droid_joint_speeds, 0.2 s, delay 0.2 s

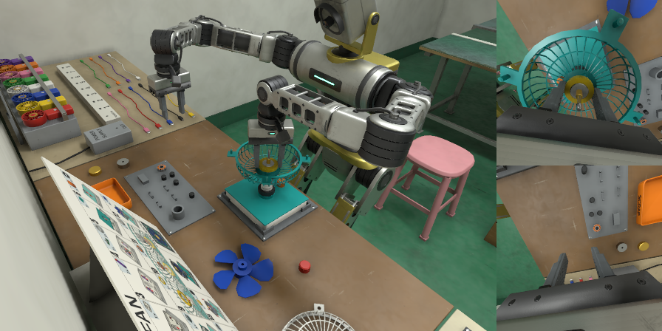R joints 100 56 -87 98 -82 101 -47, 449 -277 197, 0 0 -100, 100 1 0, 45. L joints 102 25 -93 115 -79 87 -35, 341 41 153, 0 1 -100, 82 -57 0, 51. Torso joints 341. Base. Camera 845 585 718, -49 -61 -62, -79 61 2

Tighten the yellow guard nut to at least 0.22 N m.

[0.00, 0.00, 0.00, 0.00, 0.00, 0.00, 0.00, 0.59, 0.00, 0.00, 0.00, 0.00, 0.00, 0.00, 0.00, 0.62, 0.000, 0.000, 0.000, 0.00]
